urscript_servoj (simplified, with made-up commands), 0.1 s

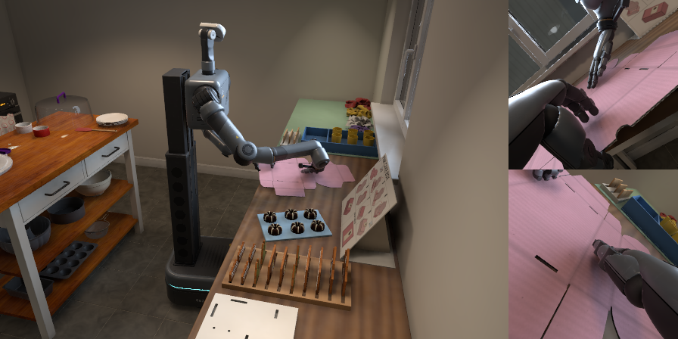R joints 36 29 -33 73 78 -76 -70, 583 -117 -11, 2 1 -100, -8 100 1, 28, tips 58 103 74, 33 142 98, 6 155 100, -22 142 98. L joints -26 18 -59 114 -69 -53 74, 343 -5 16, 41 -3 -91, -91 5 -41, 58, tips 17 -8 124, 27 -83 125, 6 -83 125, -16 -83 121. Torso joints 735. Base. Camera 449 -1839 891, -8 90 -44, 99 10 2
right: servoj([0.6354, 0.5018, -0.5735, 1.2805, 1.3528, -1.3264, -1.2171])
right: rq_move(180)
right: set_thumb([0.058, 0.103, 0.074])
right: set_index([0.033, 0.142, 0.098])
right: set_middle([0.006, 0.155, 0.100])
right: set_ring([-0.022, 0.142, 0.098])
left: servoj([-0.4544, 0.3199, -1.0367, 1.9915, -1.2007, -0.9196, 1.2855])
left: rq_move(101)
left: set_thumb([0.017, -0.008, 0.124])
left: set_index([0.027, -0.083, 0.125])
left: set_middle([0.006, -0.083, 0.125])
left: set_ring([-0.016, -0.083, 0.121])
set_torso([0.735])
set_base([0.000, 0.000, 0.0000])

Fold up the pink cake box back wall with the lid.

right: servoj([0.6468, 0.4935, -0.6051, 1.2582, 1.3132, -1.3228, -1.1950])
right: rq_move(219)
right: set_middle([0.006, 0.140, 0.113])
right: set_ring([-0.022, 0.140, 0.100])
left: servoj([-0.4357, 0.3107, -1.0491, 2.0919, -1.1147, -0.9674, 1.1478])
left: rq_move(105)
left: set_thumb([0.017, -0.010, 0.124])
